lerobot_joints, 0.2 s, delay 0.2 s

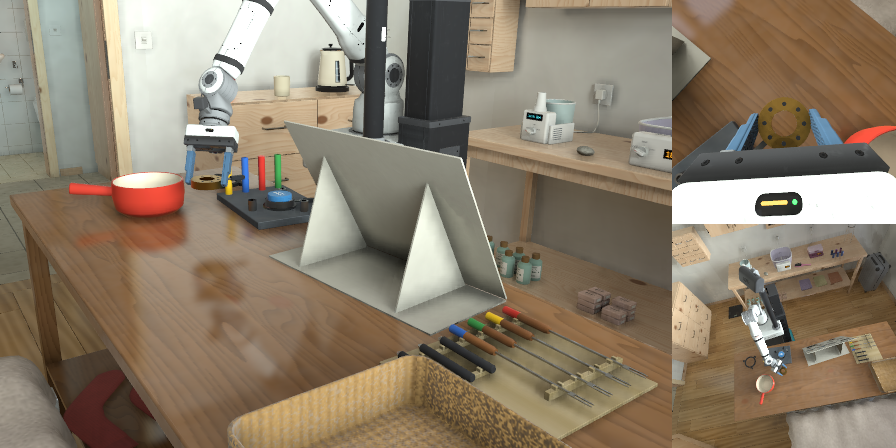R joints -90 39 108 70 22 -108, -19 601 108, -36 39 -85, 72 69 1, 69. Torso joints 513. Base. Camera -1220 1269 449, 72 -62 -31, -65 -76 1
{"j1.pos": -90.0, "j2.pos": 39.3, "j3.pos": 108.1, "j4.pos": 69.9, "j5.pos": 22.4, "j6.pos": -107.7, "grip.pos": 63, "t1.pos": 513.2, "forward.pos": 0.0, "left.pos": 0.0, "turn_left.pos": 0.0}

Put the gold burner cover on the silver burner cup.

{"j1.pos": -90.3, "j2.pos": 31.1, "j3.pos": 125.3, "j4.pos": 85.8, "j5.pos": 23.6, "j6.pos": -131.3, "grip.pos": 54, "t1.pos": 513.2, "forward.pos": 0.0, "left.pos": 0.0, "turn_left.pos": 0.0}
